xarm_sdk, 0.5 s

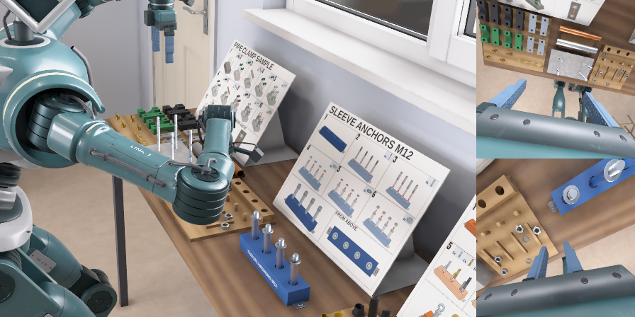R 384 -198 857, -1 -1 -100, -26 -96 1, 31. L 402 253 1089, 0 0 -100, 0 -100 0, 110. Base. Camera -84 -1330 1547, 38 82 -42, 92 -40 4
right.set_servo_cartesian([384.0, -198.0, 856.6, 179.6, 0.2, -15.3])
right.set_gripper_position(237)
left.set_servo_cartesian([401.6, 252.8, 1088.7, -180.0, 0.0, 0.1])
left.set_gripper_position(850)
base.move(0.0, 0.0, 0.0)

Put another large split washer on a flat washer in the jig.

right.set_servo_cartesian([352.8, -93.4, 819.8, 179.5, 0.3, -15.3])
left.set_servo_cartesian([401.7, 253.1, 1088.4, -180.0, 0.0, 0.1])
base.move(-0.1, -0.2, 0.0)
